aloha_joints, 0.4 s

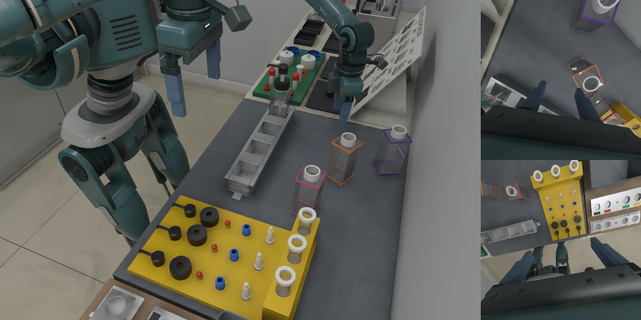R joints 128 51 -101 115 -60 97 -117, 366 -199 431, 0 0 -100, 0 -100 0, 110. L joints 93 29 -110 71 -82 74 -116, 564 194 182, 1 0 -100, 41 -91 0, 56. Torso joints 468. Base. Camera 626 -636 740, -29 68 -68, 92 39 0
[1.622, 0.510, -1.914, 1.241, -1.428, 1.285, -2.020, 0.51, 2.239, 0.886, -1.765, 2.002, -1.055, 1.696, -2.033, 1.00, 0.468, 0.000, 0.000, 0.000]

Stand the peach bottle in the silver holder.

[1.609, 0.455, -1.905, 1.172, -1.419, 1.292, -2.023, 0.51, 2.238, 0.888, -1.765, 2.001, -1.055, 1.696, -2.036, 1.00, 0.468, 0.000, 0.000, 0.000]
